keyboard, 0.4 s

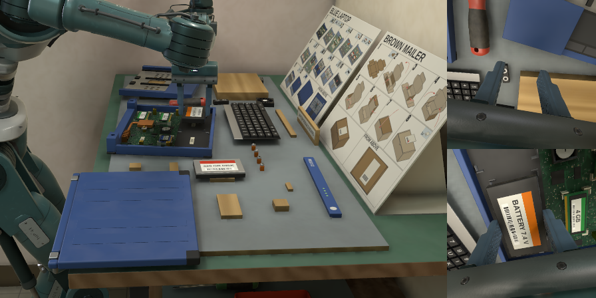R -57 451 1383, 0 100 0, -100 0 1, 55. L -53 383 1605, 0 100 0, 4 0 100, 44. Base. Camera 506, 1 37 93, 100 -3 0

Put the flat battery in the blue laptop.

R> a1 f11 x12
